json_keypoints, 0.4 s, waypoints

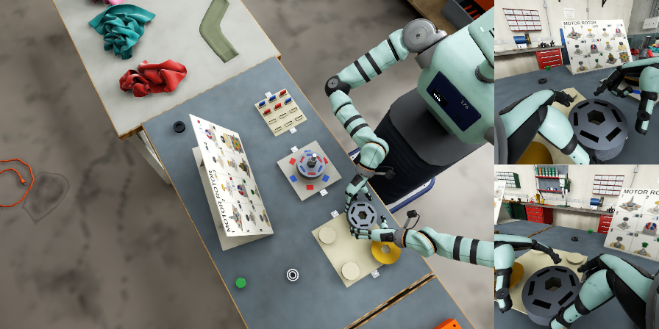R 490 110 58, 6 63 -78, 100 -9 0, 60, tips 13 -11 103, 13 87 105, 5 36 63. L 499 180 48, -11 -63 -77, -98 17 0, 81, tips 13 19 99, 18 -98 99, 3 -98 100. Base. Camera 930 186 1279, -14 -31 -94, -86 50 -4
{"right": {"points": [483.2, 34.8, 151.2, 450.7, 113.6, 57.8, 530.0, 106.1, 57.9], "thumb": [12.5, -10.8, 103.2], "index": [13.2, 86.7, 104.6], "middle": [4.9, 36.2, 62.7]}, "left": {"points": [511.8, 255.5, 139.6, 449.0, 188.2, 47.6, 548.1, 170.9, 47.7], "thumb": [12.7, 19.2, 98.9], "index": [17.8, -97.6, 99.4], "middle": [3.5, -98.3, 100.3]}, "base": [0.0, 0.0, 0.000]}

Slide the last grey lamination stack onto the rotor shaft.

{"right": {"points": [481.9, 42.6, 139.7, 449.8, 123.3, 47.8, 529.3, 115.1, 47.6], "thumb": [12.6, -10.5, 103.3], "index": [12.8, 88.8, 104.1], "middle": [5.0, 36.5, 61.9]}, "left": {"points": [511.8, 255.2, 139.7, 449.0, 188.1, 47.6, 548.1, 170.7, 47.7], "thumb": [12.7, 19.6, 98.3], "index": [17.8, -97.7, 98.8], "middle": [3.4, -98.2, 100.4]}, "base": [0.1, -0.1, 0.000]}
